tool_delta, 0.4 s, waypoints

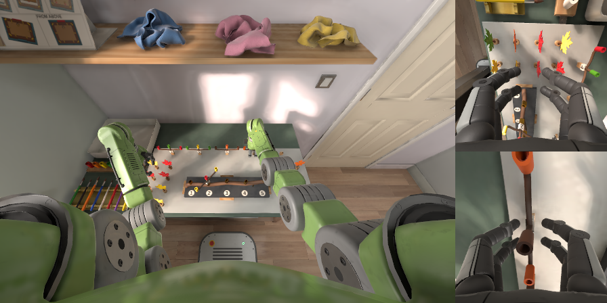R 158 823 534, 7 99 7, 0 7 -100, 35, tips 19 -25 146, 18 25 146, -18 25 146, -18 -25 146. L -390 665 335, 0 100 0, 0 0 100, 34, tips 18 25 147, 18 -25 147, -18 -25 147, -18 25 147. Base. Head 0 57. Camera 1679, 0 84 54, 100 0 0

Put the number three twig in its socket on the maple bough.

R500500500500500499488t500509500i500494500m500492500r500506500 L500500500500500500501i500500500m500500500r500500500 B500500500 E500500
